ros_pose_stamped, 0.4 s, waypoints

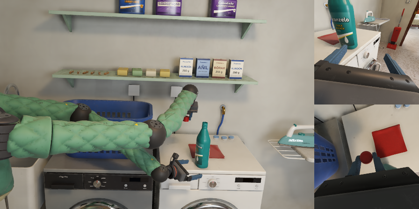R 1141 -171 250, 37 33 -87, 68 -74 0, 34. L 964 -368 58, 96 -25 -14, -27 -94 -23, 110. Camera -181 -1146 786, 71 65 -27, 68 -73 4
right_pose: {position: {x: 1.1408, y: -0.1707, z: 0.2501}, orientation: {x: -0.901, y: -0.350, z: -0.240, w: 0.093}}
right_gripper: {position: 0.0343}
left_pose: {position: {x: 0.9642, y: -0.3685, z: 0.0581}, orientation: {x: 0.732, y: -0.180, z: 0.657, w: 0.008}}
left_gripper: {position: 0.1099}

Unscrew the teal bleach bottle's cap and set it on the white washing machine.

right_pose: {position: {x: 1.1386, y: -0.1499, z: 0.1690}, orientation: {x: -0.940, y: -0.222, z: -0.253, w: 0.057}}
right_gripper: {position: 0.0000}
left_pose: {position: {x: 0.9443, y: -0.3852, z: 0.0352}, orientation: {x: 0.715, y: -0.201, z: 0.669, w: -0.010}}
